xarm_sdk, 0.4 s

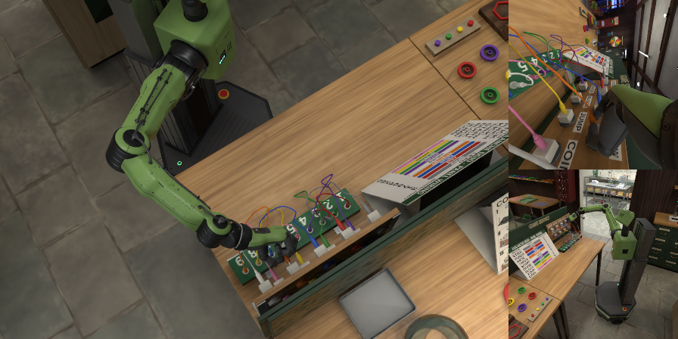R 599 -479 1043, 70 -27 -66, 44 89 9, 1, tips 18 35 106, 18 57 108, 7 45 63, -10 43 56. Base. Camera 755 -760 2512, -22 29 -93, 87 49 -6
arm.set_servo_cartesian([598.6, -478.9, 1042.5, 171.9, 48.0, 147.9])
arm.set_gripper_position(11)
arm.move_thumb(17.7, 34.7, 106.1)
arm.move_index(18.5, 57.0, 108.0)
arm.move_middle(6.7, 45.0, 63.3)
arm.move_ring(-9.8, 43.3, 55.8)
base.move(0.0, 0.0, 0.0)

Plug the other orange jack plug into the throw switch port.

arm.set_servo_cartesian([603.4, -481.7, 1043.8, 176.2, 48.4, 151.0])
arm.set_gripper_position(0)
arm.move_thumb(19.8, 55.9, 93.2)
arm.move_index(22.4, 38.0, 95.0)
arm.move_middle(6.7, 45.0, 63.4)
arm.move_ring(-9.9, 43.2, 56.8)
base.move(0.2, 0.0, 0.0)
